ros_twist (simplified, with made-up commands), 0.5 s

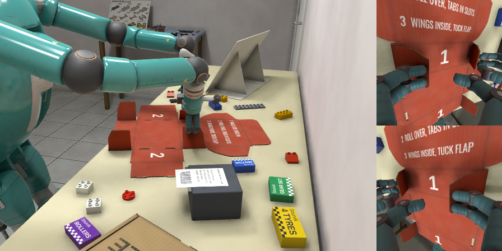R 591 -60 65, 0 51 -86, 0 -86 -51, 41, tips 0 -31 129, 12 28 132, -12 27 131. L 590 54 67, 0 -53 -85, -1 -85 53, 41, tips 0 31 130, 12 -28 131, -12 -28 131. Base. Camera 505 -1075 498, 7 91 -40, 100 -7 1

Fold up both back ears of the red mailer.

right_twist: {linear: {x: 0.000, y: 0.016, z: -0.061}, angular: {x: 0.09, y: 0.00, z: -0.01}}
right_gripper: {position: 0.043}
right_thumb: {thumb_x: 0.000, thumb_y: 0.000, thumb_z: 0.000}
right_index: {index_x: 0.000, index_y: 0.001, index_z: -0.002}
right_middle: {middle_x: 0.000, middle_y: 0.004, middle_z: -0.001}
left_twist: {linear: {x: 0.000, y: -0.017, z: -0.061}, angular: {x: -0.08, y: 0.01, z: 0.02}}
left_gripper: {position: 0.043}
left_thumb: {thumb_x: 0.000, thumb_y: 0.000, thumb_z: 0.000}
left_index: {index_x: 0.000, index_y: -0.005, index_z: 0.000}
left_middle: {middle_x: 0.000, middle_y: -0.002, middle_z: 0.000}
cmd_vel: {linear: {x: 0.000, y: 0.000}, angular: {z: 0.000}}
